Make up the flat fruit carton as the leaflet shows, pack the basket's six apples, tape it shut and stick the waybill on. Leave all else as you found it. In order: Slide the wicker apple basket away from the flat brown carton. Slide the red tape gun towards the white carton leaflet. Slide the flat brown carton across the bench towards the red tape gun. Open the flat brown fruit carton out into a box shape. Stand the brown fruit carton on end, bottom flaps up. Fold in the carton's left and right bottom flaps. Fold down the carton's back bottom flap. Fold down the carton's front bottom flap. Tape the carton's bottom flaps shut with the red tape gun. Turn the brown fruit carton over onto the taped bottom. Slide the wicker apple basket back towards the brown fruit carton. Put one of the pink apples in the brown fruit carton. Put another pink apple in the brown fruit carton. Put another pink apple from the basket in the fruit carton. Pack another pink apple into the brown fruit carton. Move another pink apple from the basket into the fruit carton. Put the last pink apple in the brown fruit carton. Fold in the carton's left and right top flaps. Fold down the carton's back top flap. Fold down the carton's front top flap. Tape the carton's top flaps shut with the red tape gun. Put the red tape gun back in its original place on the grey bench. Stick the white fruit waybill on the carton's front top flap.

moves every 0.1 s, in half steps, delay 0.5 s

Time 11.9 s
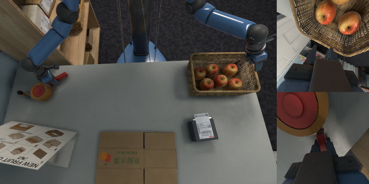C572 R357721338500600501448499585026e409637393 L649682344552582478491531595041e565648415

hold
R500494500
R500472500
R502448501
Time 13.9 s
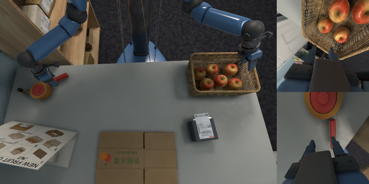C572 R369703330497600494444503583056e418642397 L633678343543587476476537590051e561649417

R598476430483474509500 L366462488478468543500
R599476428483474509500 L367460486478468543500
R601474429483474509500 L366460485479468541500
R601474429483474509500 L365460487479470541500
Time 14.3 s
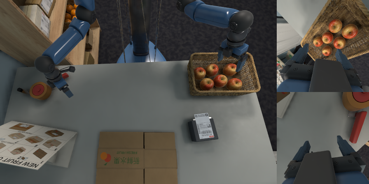C572 R391697314492598481429507570094e428644398 L604670340525592470446539574094e555650421

R601474429482474508500 L366458488478470538500
R600476431482474508500 L369456487478470538500
R600474431483474509500 L369456487479472536500
R603474430483474509500 L379460486481476533500
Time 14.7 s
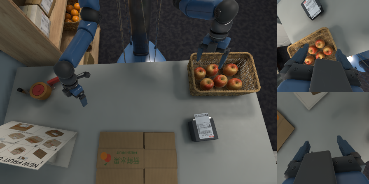C572 R414692298489594468417509554094e435645396 L575661338506590458419529551094e551650426

R603474430483476509500 L424476491489486524500
R602476432484476507500 L474492497
R602474432484476507500 L496498500
R603474430486478508500
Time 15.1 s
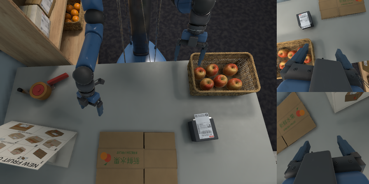C572 R436687282491588453407509535094e441643390 L546652335494582443404511527094e549650432

R603474430486478508500
R596476438486480508500
R556484463491488504500 L500500500
R516494488
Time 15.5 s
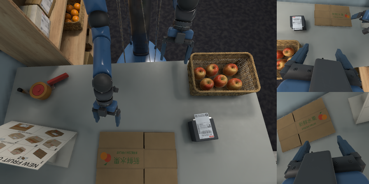C572 R462681265496580441401505514094e451636379 L533648333489577437402500517094e550650433

hold
hold
hold
hold
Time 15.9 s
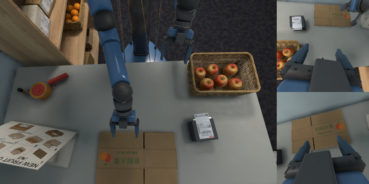C572 R481676252500575433400500500094e459626368 L533648333488577437402499518094e550650433

R498500499
hold
hold
hold
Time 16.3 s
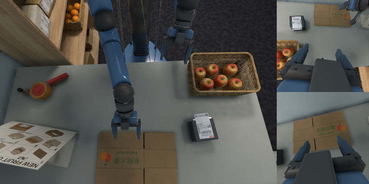C572 R481676252500574433400500500094e459626368 L532648333488577437402500518094e550650433

R499502502 L500502500
R500512500e499514502 L500512500e500514500
R500528500e500530500 L500528500e500530500
R500540500e500540500 L500540500e501540503
R500548500e500540500 L500548500e500540507
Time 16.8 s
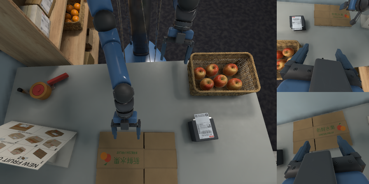C572 R481676252500574433400500500094e459626368 L533648333488577437402500518094e550650433

R500548500e500540500 L500548500e500540507
R500544500e500540500 L500544500e500540504
R500538500e500540500 L500540500e500540500
R500536500e500540500 L500536500e500540500
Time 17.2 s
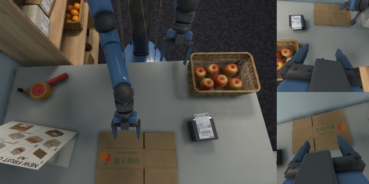C572 R481680252500574433400500500094e459632368 L533652333488577437402500518094e550656434

R500536500e499540502 L500536500e500540500
R500538500e499540502 L500538500e500540500
R499540502e500540500 L500540500e500540500
R499538502e500540500 L500536500e500540500
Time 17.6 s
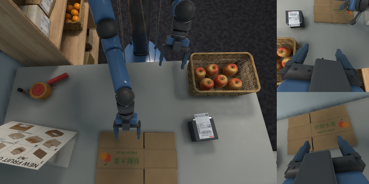C572 R481690252500574433400500500094e459638368 L533662333488577437402500518094e550663435

R500534500e500540500 L499534502e499540497
R500526500e500542500 L499526502e498540492
R500512500e499526502 L500512500e500526493
hold
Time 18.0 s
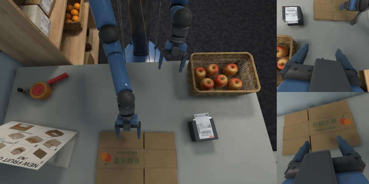C572 R481699252500574433400500500094e459647368 L533670333488577437402500518094e550671435

hold
hold
hold
R503530490499498502500
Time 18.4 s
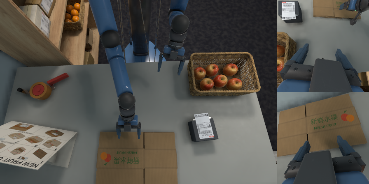C572 R481706252500574433400500500094e459656368 L533678333488577437402500518094e550680434

R507558481
R505560487
R502546497
R501526503
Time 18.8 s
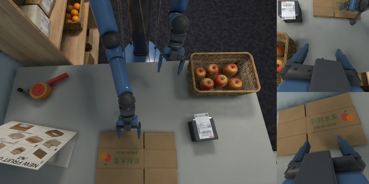C572 R481706252500574433400500500094e459657368 L533678333488577437402500518094e550681433

hold
hold
L501502498
R496512507
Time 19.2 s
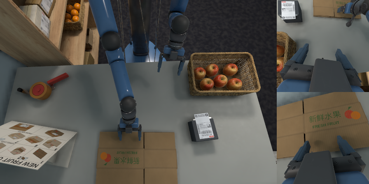C572 R482716249500574433400500499094e460652363 L533678333488577437402500518094e550681433

R490516525506500501500
R480520551509500501500
R469522574511500502500
R462522591511500502500
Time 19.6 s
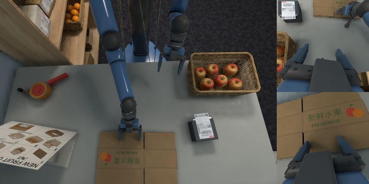C572 R482718249500573432400500499093e460651362 L533678334488577437402500518094e550681433

R458520601513500501500
R456520604513500501500
R459520603513498501500
R459520603513498501500
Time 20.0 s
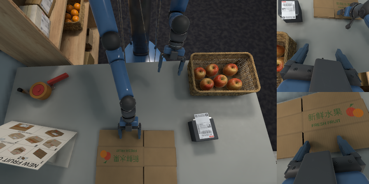C572 R480718255501575433400500499094e457661372 L533678333488577437402499518094e550681433

R458520605513500501500
R458520605515500502500
R458520605515500502500
R458518605513500501500
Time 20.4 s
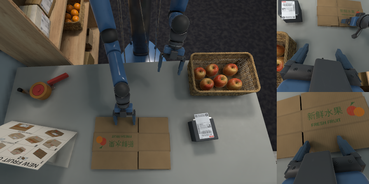C572 R471718276501578437400500498094e450674393 L533678334488577437402499518094e550681433

R458518605513500501500
R458518605513498501500
R459518603513498501500
R462518598513500501500
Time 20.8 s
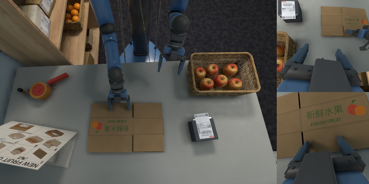C572 R464718295502581442400500497094e446679407 L533678334488577437402499518094e550681433

R468518583512500503500
R475514564511500502500
R484496539
R493472519506500501500
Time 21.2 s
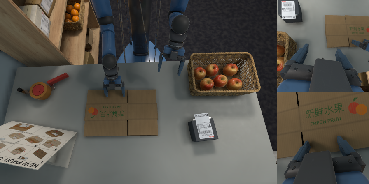C572 R454718319502585447400500496094e441681430 L533678333488577437402499518094e550681433

R497448512
R499440518
R501460514
hold
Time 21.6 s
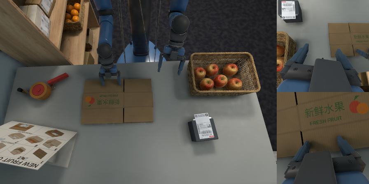C572 R449719333502587451400500496094e441680440 L533678334488577437402499518094e550681433

hold
hold
hold
hold
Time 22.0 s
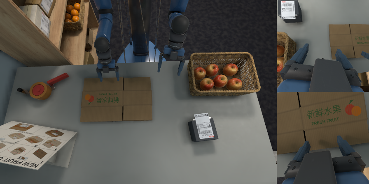C572 R448709337502588453400500496094e441680441 L533678333488577437402500518094e550681433

hold
hold
R501498498 L500498500
R501490498e499490497 L500490500e500490500
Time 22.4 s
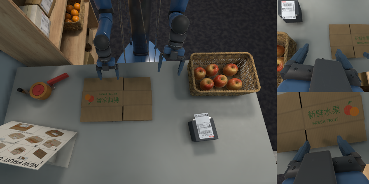C572 R448708338502589454400500496094e441680441 L533678333488577437402500518094e550681433

R500478500e500478500 L500478500e501478503
R502466501e500466500 L500466500e501466503
R501458503e500460500 L500458500e500460500
R499450502e500458496 L500450500e499458495
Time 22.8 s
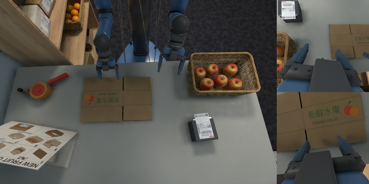C572 R448708338502589454400500496094e441680441 L533678333488577437402500518094e550681433

R500452500e500460496 L500452500e499460495
R501458498e499460497 L500458500e501460498
R500460500e500460500 L500460500e500460500
R500458500e500460500 L500460500e500460500
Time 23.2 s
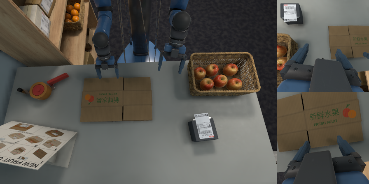C572 R448702338502589454400500496094e441676440 L533672333488577437402500518094e550677433

R500458500e501460498 L500458500e500460500
R500458500e500460500 L500458500e500460500
R500460500e500460500 L500460500e500460500
R500460500e500460500 L500460500e499460502
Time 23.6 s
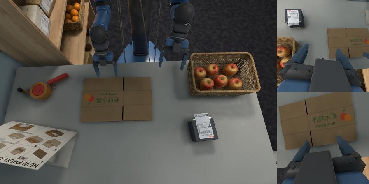C572 R448691338502589454400500496094e441667440 L533662333488577437402500518094e550668432

R500462500e500460500 L500460500e501460503
R500460500e500460500 L500460500e501460503
R500460500e500460500 L500462500e501460503
R500460500e500460500 L500462500e501460503
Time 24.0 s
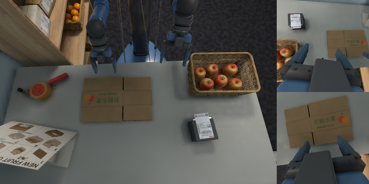C572 R448682338502589454400500496094e441658440 L533653333488577437402500518094e550659432

R500462500e500460500 L500460500e501460503
R500464500e499458502 L500464500e501460505
R500474500e500462504 L500474500e503462511
R499488502e500478504 L499486502e502478508
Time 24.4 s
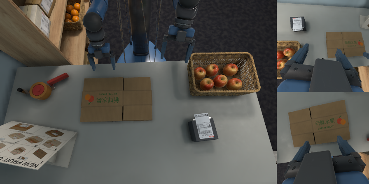C572 R448673338502589454400500496094e441649440 L533644333488577437402500518094e550650432

hold
R500498500
hold
hold
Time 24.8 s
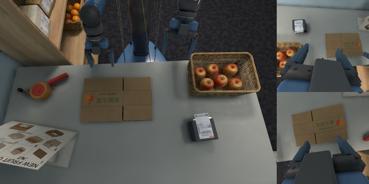C572 R448665337502588453400500496094e441639440 L533636333488577437402500518094e550640432

hold
B500496500
B500487500
B499475500
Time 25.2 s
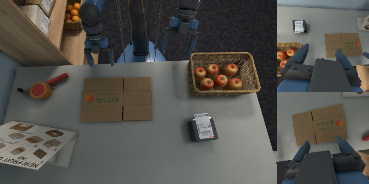C572 R448664338502589454400500496094e441637441 L533635333488577437402500518094e550638433

B499464500
B499458499
B499457499
B498462500
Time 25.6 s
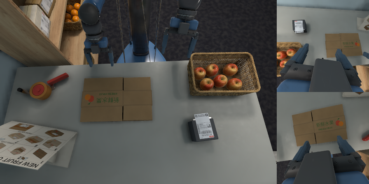C572 R448664337501589454400499496094e440637441 L532635333488577437402499518094e549638433

B499472500
B500485500
hold
L514502499
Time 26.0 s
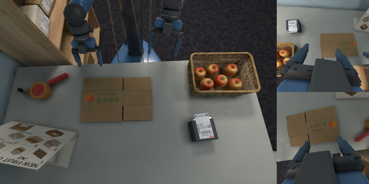C572 R431664337501589454400500496094e426637440 L515635333488577437402499518094e535638433

hold
hold
hold
hold
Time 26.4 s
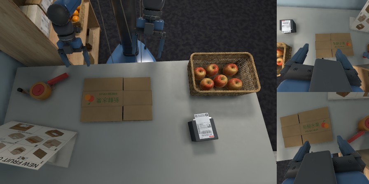C572 R419664337502588453400500496094e412637440 L503635333489577437402500518094e522638433

R497500501
hold
hold
hold
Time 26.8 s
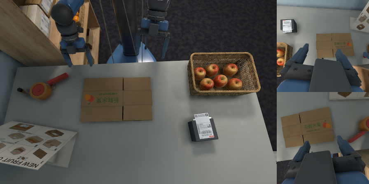C572 R422664337501589454400499496094e413637440 L506635333488577437402499518094e522638433

R495526481504500498500 L518546485507496500500
R485552462510500494500 L532592472517492498500
R481560452511500493500 L538608466522492499500
R485558454511500493500 L540606463522492499500
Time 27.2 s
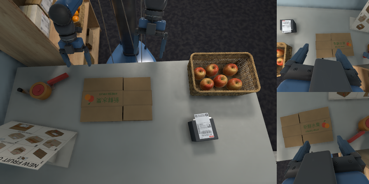C572 R420664337502589454400500496094e413637440 L504635333488577437402500518094e522638433

R486558455513500494500 L543606465522490499500
R488556456513498494500 L543606469522490499500
R487556458514498492500 L542604471523492497500
R485558459512500491500 L540604470521492496500
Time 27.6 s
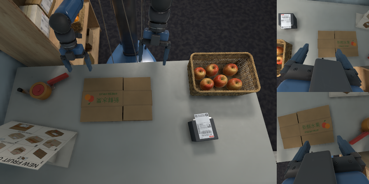C572 R419671332504591458400503496094e414637436 L510648329491582443401499514094e522638433

R484558456511500493500 L539604469520490498500
R486556457512500495500 L540604467522490499500
R486556455510500494500 L540602467520492498500
R489554459510500494500 L538594471517492498500
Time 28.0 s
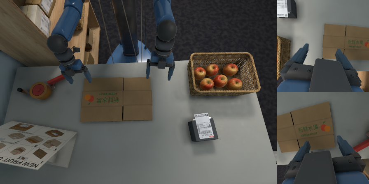C572 R415686321511594469401510496094e414637419 L520675321496591460400498506094e522637423

R492532477506500497500 L523558483510494499500
hold
hold
R500496504
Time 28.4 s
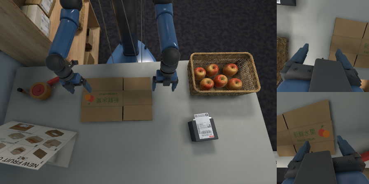C572 R412698312515596476401515497094e412635407 L528696314499596473400499500094e523636412

L499498502
hold
R501510498 L499512497
R503528499 L498528499
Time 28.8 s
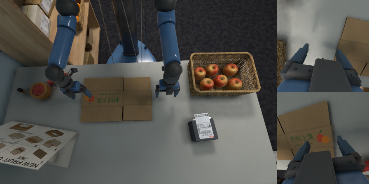C572 R411704307517596480402517497094e410633398 L532706311500598479400500497094e525633402

R504538500 L496538500
R504538500 L496538500
R504538500 L496538500
R506538501 L495538501
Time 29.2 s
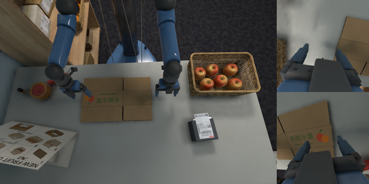C572 R411705308517596480401517497094e410633398 L532707311500598479400500497094e524633402

R507534500 L493534500
R507528500 L493528500
R509520501 L490520501
R513510501 L487510499
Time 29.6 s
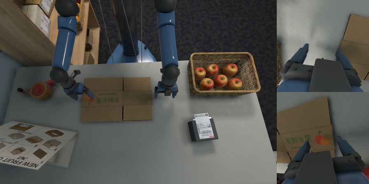C572 R412713308517596480401517497094e410632395 L531716311500598479400500497094e525632399

R513502501 L488502497
R511500502
R506492501501500498500 L499500502
R506480501 L499500502502500501500
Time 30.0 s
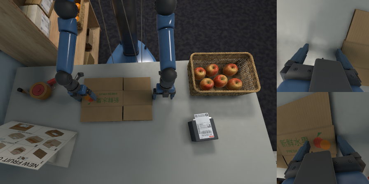C572 R413720308517596480401517497094e411631393 L529722311500598479400500497094e524631396

R506468501
R508458502
R511450502 L494500503
R512448503 L491500504
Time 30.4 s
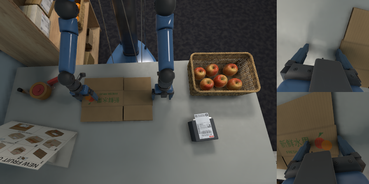C572 R416720308517596480401517497094e411631392 L528723311501598479400500497093e524630395

R515446506 L487500506
R518444508 L483500509
R522444510 L478500510
R525446512500498496500 L472502512
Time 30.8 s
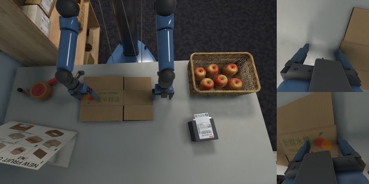C572 R416711308517597480401516497094e412632396 L528723311501598479400501497093e524630395

R532450512 L467502513
R537456512 L464502514
R543462513 L459502515
R551468516 L454504515
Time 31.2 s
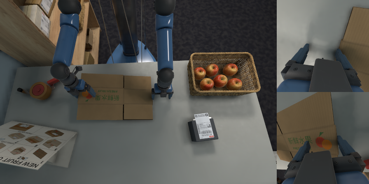C572 R418699309515597480401515498094e413634400 L527722312502598479400502496090e523631397

R560474516 L452504516
R550476513 L464504514
R541470510 L479500509
R542474508 L484500507
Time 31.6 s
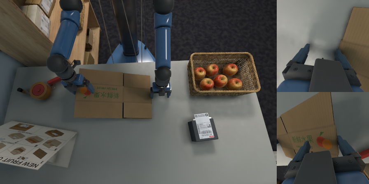C572 R420687311512597479401512498094e414634403 L525722314505598479400504495087e522632399

R547482506 L491498504
R550490506 L500498504
R551496504 L505498503
R546500504 L508500502
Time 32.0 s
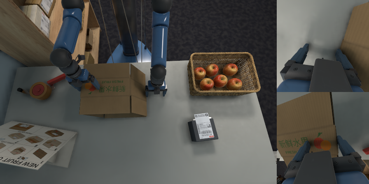C572 R429682313516597480401516497094e415635404 L518723316501598479400501497094e521633401

R537504503 L506500501
R530506501 L504500500
R518508501 L504500500
hold
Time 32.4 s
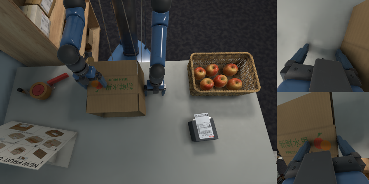C572 R440678315517596480402517497094e417635404 L517723317501598480400500497094e520633402

hold
hold
L521482519486496492494
L541464542472490484500
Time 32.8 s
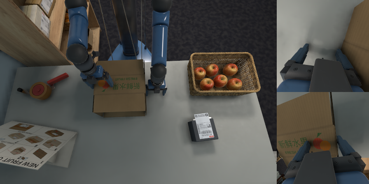C572 R448678315518596480402517497094e419634404 L518723318500598479400500497094e521633403

L537468568463486481500
R500506500 L527474582455482481500
L521472593450482483494
L516466592449484484500
L507460585452488491494
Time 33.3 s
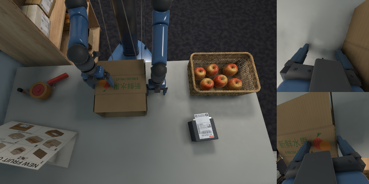C572 R448678315518596480402518497094e420634404 L520721319503597475400502496094e521635408

L499458571455494495500
L490460554460500498494
L478464538462506501500
L468468528461510500494
